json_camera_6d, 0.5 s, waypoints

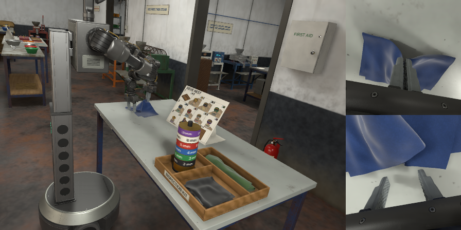R -313 -42 1860, -3 90 43, 74 31 -60, 54. L -204 -123 1968, -19 95 26, 73 31 -60, 4. Base. Camera 654, 12 -93 -34
{"right": {"position": [-0.313, -0.042, 1.860], "rotation": [0.677, -0.300, 0.672, 0.735, 0.315, -0.600], "gripper": 0.054}, "left": {"position": [-0.204, -0.123, 1.968], "rotation": [0.652, -0.076, 0.754, 0.733, 0.314, -0.603], "gripper": 0.004}, "base": [0.000, 0.000, 0.000]}

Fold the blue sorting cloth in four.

{"right": {"position": [-0.292, -0.032, 1.826], "rotation": [0.650, -0.348, 0.676, 0.760, 0.305, -0.574], "gripper": 0.000}, "left": {"position": [-0.204, -0.124, 1.969], "rotation": [0.659, -0.071, 0.748, 0.728, 0.309, -0.612], "gripper": 0.000}, "base": [0.000, 0.000, 0.000]}
